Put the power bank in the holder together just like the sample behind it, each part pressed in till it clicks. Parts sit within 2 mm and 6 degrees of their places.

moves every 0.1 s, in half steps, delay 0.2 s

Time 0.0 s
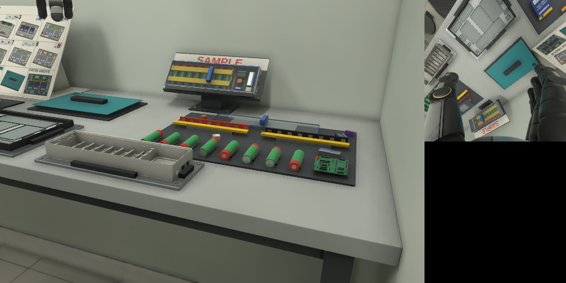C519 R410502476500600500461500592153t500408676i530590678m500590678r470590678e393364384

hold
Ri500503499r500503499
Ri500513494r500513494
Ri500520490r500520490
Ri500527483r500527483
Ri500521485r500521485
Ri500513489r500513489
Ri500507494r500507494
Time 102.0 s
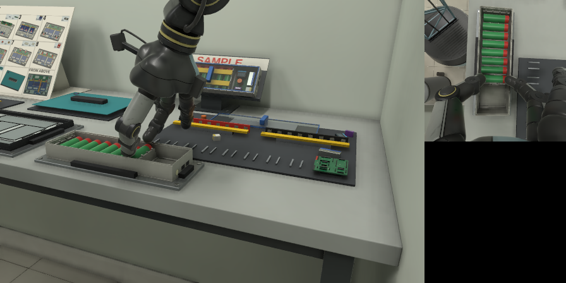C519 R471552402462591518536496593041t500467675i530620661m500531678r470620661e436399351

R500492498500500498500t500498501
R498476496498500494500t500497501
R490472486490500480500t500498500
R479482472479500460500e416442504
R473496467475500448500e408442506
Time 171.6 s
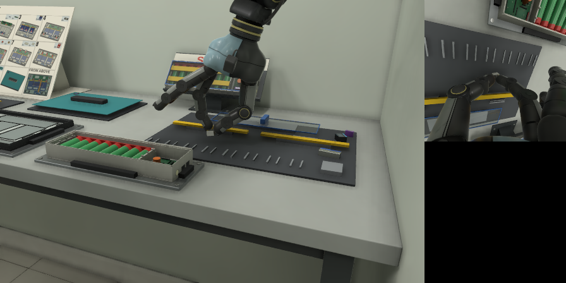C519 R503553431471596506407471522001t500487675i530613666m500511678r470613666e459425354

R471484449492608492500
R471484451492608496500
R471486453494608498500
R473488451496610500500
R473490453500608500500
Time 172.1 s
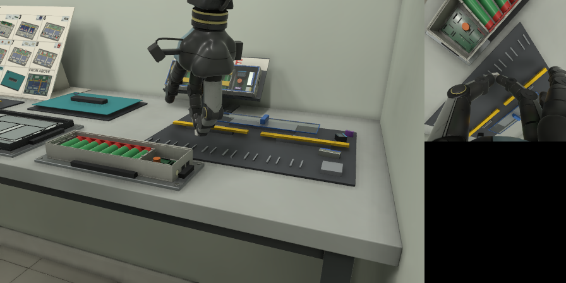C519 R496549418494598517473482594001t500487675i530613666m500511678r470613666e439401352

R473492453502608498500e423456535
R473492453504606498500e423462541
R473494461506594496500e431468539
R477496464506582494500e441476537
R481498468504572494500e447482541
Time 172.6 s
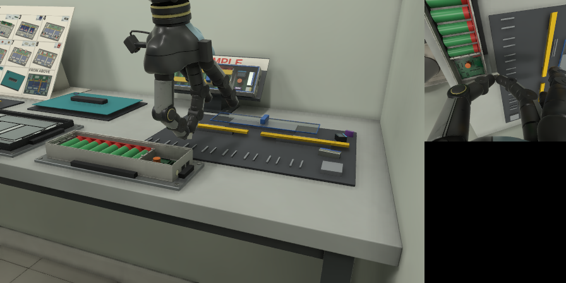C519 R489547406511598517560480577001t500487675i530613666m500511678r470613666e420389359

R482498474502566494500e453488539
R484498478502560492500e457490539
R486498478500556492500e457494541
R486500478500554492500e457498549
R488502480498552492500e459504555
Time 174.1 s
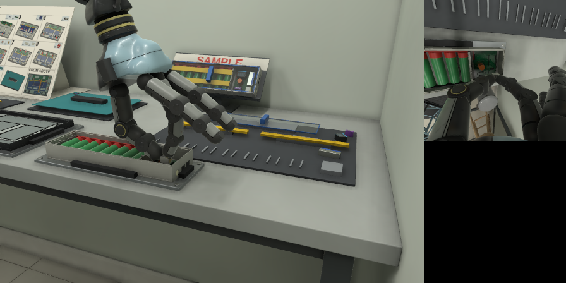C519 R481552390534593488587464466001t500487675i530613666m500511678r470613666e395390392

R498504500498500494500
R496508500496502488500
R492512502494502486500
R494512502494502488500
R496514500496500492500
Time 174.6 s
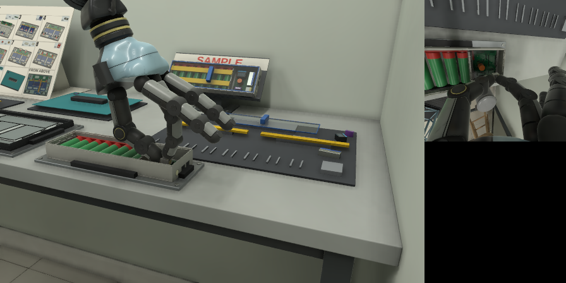C519 R480553391538592487585460467001t500487675i530613666m500511678r470613666e392392397

R498516500
R500512500498500498500
hold
R500500500500500498500
hold
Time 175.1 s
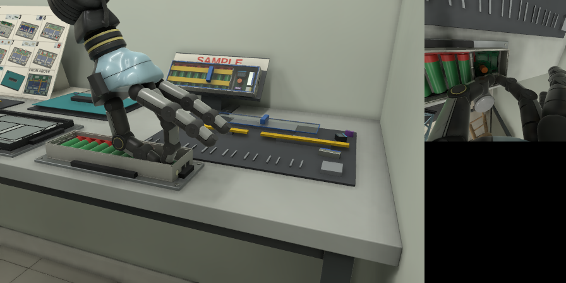C519 R480556391542589484583455467001t500487675i530613666m500511678r470613666e388397406

hold
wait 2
R498500500
hold
hold
R500500500
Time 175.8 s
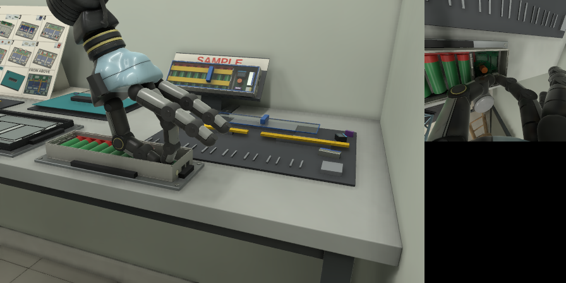C519 R480556391543589484583454467001t500487675i530613666m500511678r470613666e387397407

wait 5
Rt500501500m500498499
Rt500499500m500501500
hold
Rm500501500
Rt500498500m500501500
Rm500501500
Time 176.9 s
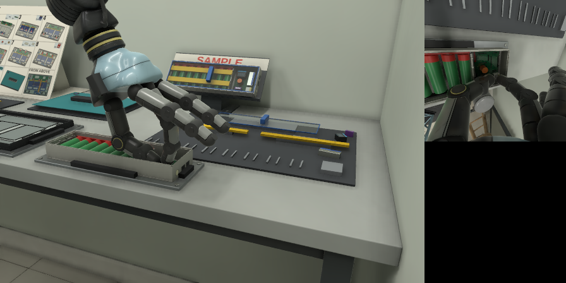C519 R480556391543589484583454467002t500487675i530613666m500512678r470613666e387397407

R500500500502500506500t500497500
R500498500506498514500
R500496498508500520500
R500496498508500522500t500497501e555472421
R498496502508500524500t500499501i500503498m500501500r500503498e553478427
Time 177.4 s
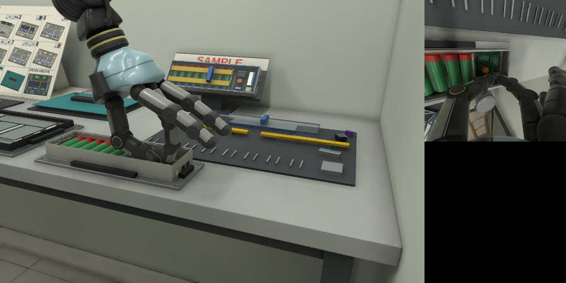C519 R479556391538592486585460467005t500486675i530613666m500513678r470613666e391395402

R500498502510498526500e555484431
R502498500511500528500t500501500
R502504500508500520500t500501500i500505496r500505496
R504510498t500500501i500507494r500506495
R504516498t500499500
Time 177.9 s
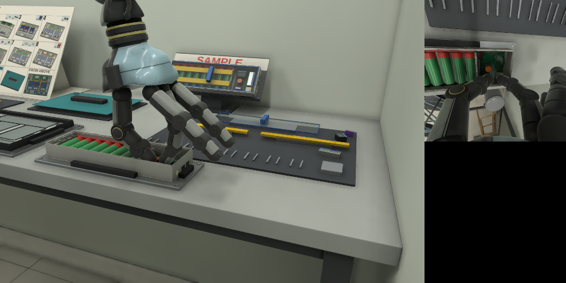C519 R479556391520598492591478465007t500484676i530615665m500514678r470616664e404390386

R504520498r500503497
R504520498
hold
Rm500504504
R498516500m500505504
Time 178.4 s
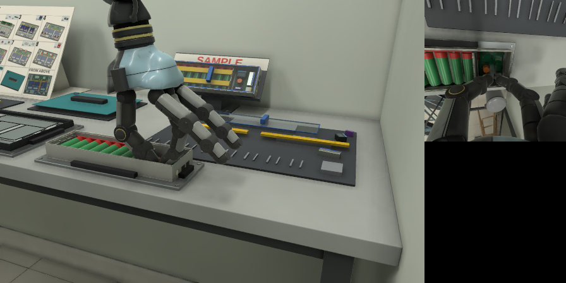C519 R480557391517598494592482465004t500484676i530622659m500511675r470622659e407391383

Rt500501500m500506505
R496512500m500507505
R494498502m500507506
R492482502m500507506
R496460502500500502500m500507504
R498446500i500501499m500500499r500501499
R500446500t500499500i500502499m500497497r500502499
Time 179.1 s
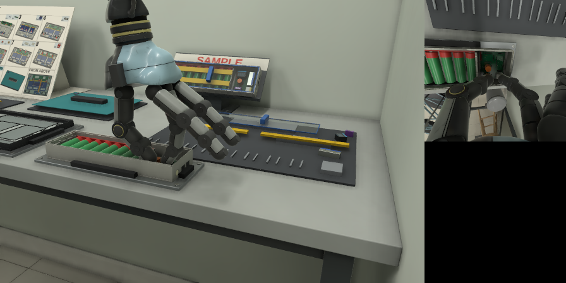C519 R479554391517598494592482465010t500484676i530622659m500518681r470622659e406390383

R500462500m500496497
Ri500501499r500501499
hold
R500500498
hold
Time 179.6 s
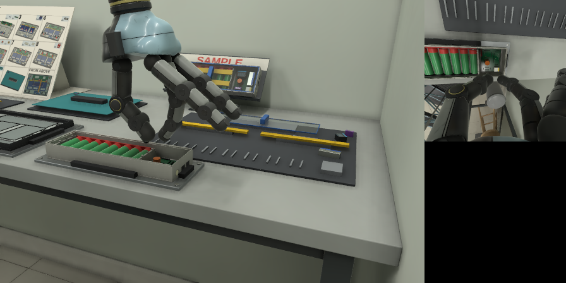C519 R479545391516599494592483465008t500484676i530624658m500514678r470624658e399385378

hold
hold
B503500500
B514500500
B529500499
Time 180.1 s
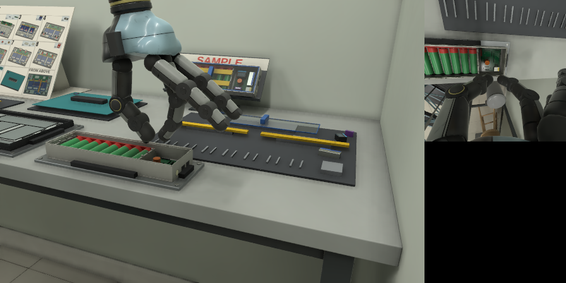C519 R479545391516599494592483465008t500484676i530624657m500514678r470624657e399385378

B540500499
B541500498
B532500499
hold
hold
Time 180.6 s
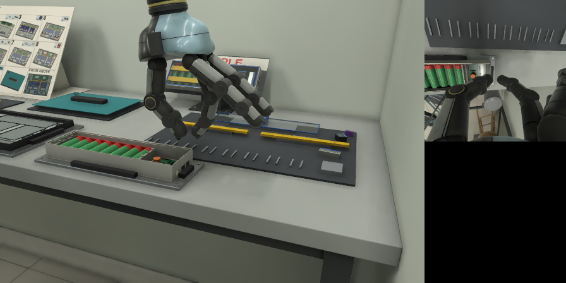C519 R493545397516599494592483465008t500484676i530624657m500514678r470624657e412385383

hold
hold
hold
hold
hold
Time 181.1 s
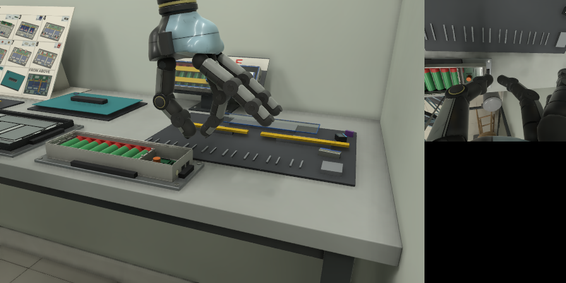C519 R495545398516599494592483465008t500484676i530624657m500514678r470624657e415385385

hold
R526494516498486502500t500497500m500502500
R557490533498468502500t500496500m500504500
R593490552496450504500
R609494562496440504500
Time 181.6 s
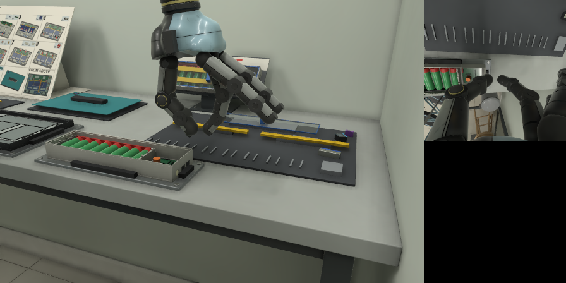C519 R498544400516599495594483471010t500482676i530624657m500515678r470624657e416385385

R621496568494436504500
R623498570494434504500
R621500570494434504500
R621506570496434502500
R621512570496434500500
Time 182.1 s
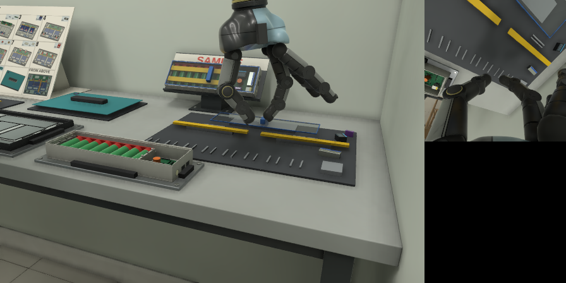C519 R523543414514599497598487517016t500480676i530624657m500518678r470624657e434395386

R621516570494434498500
R619522570494434498500
R619526570494436498500
R615526564496438496500
R607526562496442496500
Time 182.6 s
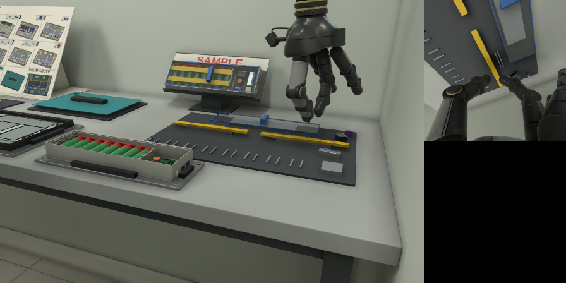C519 R555546433513599499569492572016t500480676i530624657m500518678r470624657e457414388

R585526550498452496500
R563530537498466496500
R534522519500482496500
hold
hold
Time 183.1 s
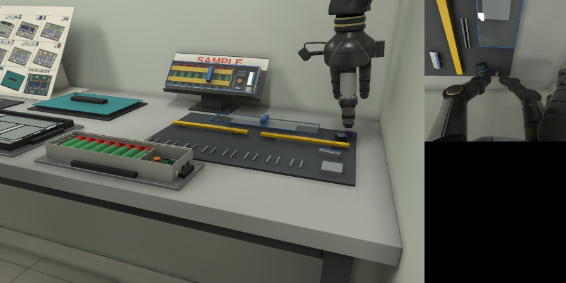C519 R577553446514599501534495594016t500480676i530624657m500518678r470624657e474440391

hold
hold
R500510500502498498500
R502520500504496496500
R502526498
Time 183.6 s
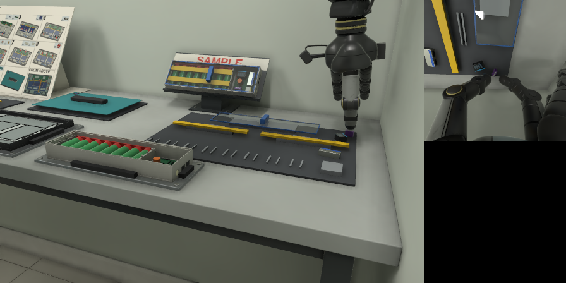C519 R578553446515599501533494594016t500480676i530624657m500518678r470624657e475442391

R500524500
R500514500
R500506500
hold
hold
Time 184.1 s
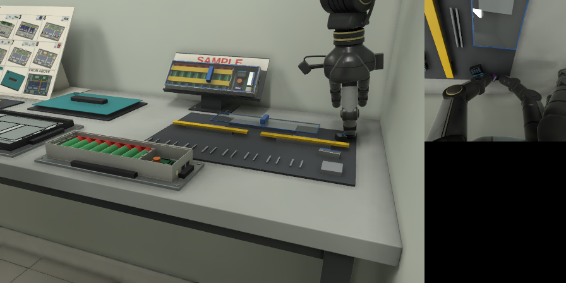C519 R578559446516599503531492595016t500480676i530624657m500518678r470624657e476443391

hold
R500500500t500503500m500496500
R500502500t500505500m500495500
Rm500495500
Rt500504500m500495500
Rt500505500m500495500
Rm500495500
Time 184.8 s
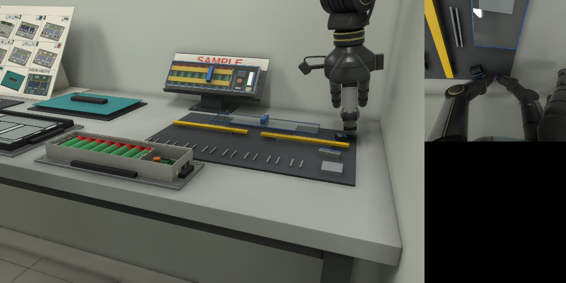C519 R578559446516599503531492595007t500484676i530624657m500513678r470624657e476443391

Rt500502499i500498502m500496498r500498502
R500496500i500495504r500495504
R500490500i500494505r500494505
R494476498i500494505r500493505
R482462492i500495504r500495504
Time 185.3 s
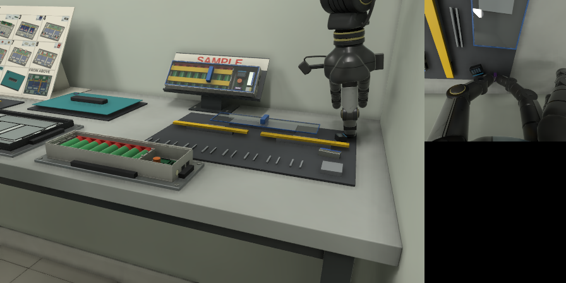C519 R578558446516599503531492595004t500485676i530621660m500511678r470621660e476443391

R458460483i500495504r500496504
R425470469
R399484458498500502500
R381492452r500502498
R375500450
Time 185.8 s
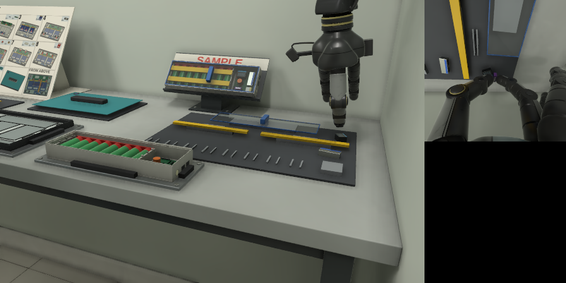C519 R567551442517599504531491595004t500485676i530614665m500511678r470615665e470431388

R373508450
R385514454498500502500
R413522464
R446522477
R476516488
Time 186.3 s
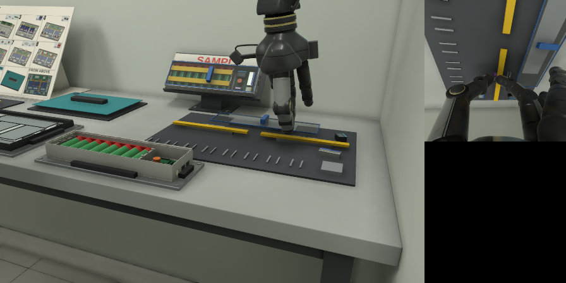C519 R540552431517598503531492595004t500485676i530614666m500511678r470613666e454408382

hold
hold
hold
hold
R500508500
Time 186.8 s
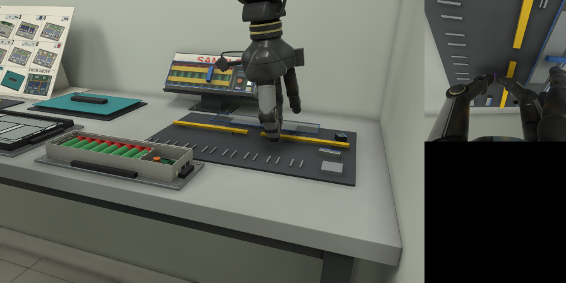C519 R533555428516599502531493595004t500485676i530614666m500511678r470613667e452406382

R500516500
R500520500
R500518500
R500510500
hold
hold
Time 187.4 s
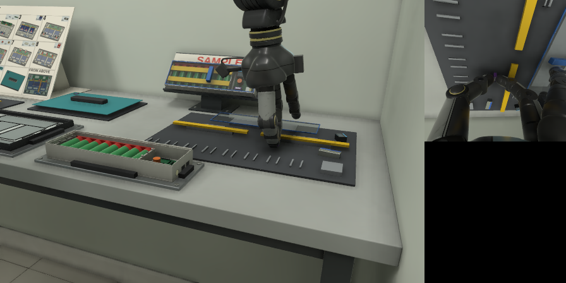C519 R533559428516599502531493595004t500485676i530614666m500511678r470613667e453408383

hold
Rt500501500m500499500r500503498
Rt500501500m500499500r500501500
Rt500499500m500501500
R500502500
Rt500498500m500501500r500498502
